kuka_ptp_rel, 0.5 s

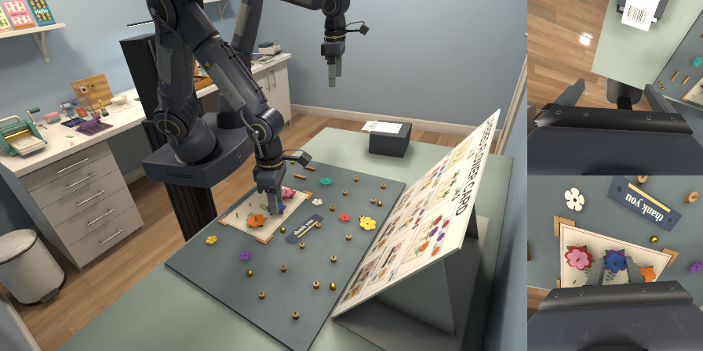R joints -4 28 -25 114 -13 34 -12, 399 -316 36, 1 0 -100, 9 -100 0, 38. L joints -22 23 -9 89 -17 73 19, 469 162 228, 0 0 -100, 0 -100 0, 110. Torso joints 503. Base. Camera 653 -888 522, -37 76 -53, 92 36 -13

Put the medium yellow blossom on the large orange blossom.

R: PTP_REL {A1 -1.07, A2 -1.53, A3 -0.27, A4 -1.17, A5 0.05, A6 2.91, A7 0.82}
R: GRIP(47.4)
